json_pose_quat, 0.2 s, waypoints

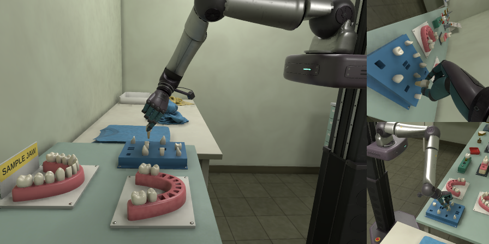R 589 -141 105, 48 1 -88, -3 100 0, 10, tips 15 28 124, 15 62 126, 7 44 68, -10 40 61, -21 40 54. Base. Camera 529 755 352, -7 -97 -24, -100 6 4
{"arm": {"position": [0.589, -0.141, 0.105], "rotation": [0.250, -0.013, 0.968, 0.002], "gripper": 0.010, "thumb": [0.015, 0.028, 0.124], "index": [0.015, 0.062, 0.126], "middle": [0.007, 0.044, 0.068], "ring": [-0.010, 0.040, 0.061], "little": [-0.021, 0.040, 0.054]}, "base": [0.000, 0.000, 0.000]}

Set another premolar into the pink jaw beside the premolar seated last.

{"arm": {"position": [0.580, -0.076, 0.122], "rotation": [0.249, -0.047, 0.967, 0.011], "gripper": 0.000, "thumb": [0.017, 0.045, 0.119], "index": [0.018, 0.045, 0.120], "middle": [0.007, 0.044, 0.066], "ring": [-0.010, 0.040, 0.059], "little": [-0.021, 0.040, 0.053]}}
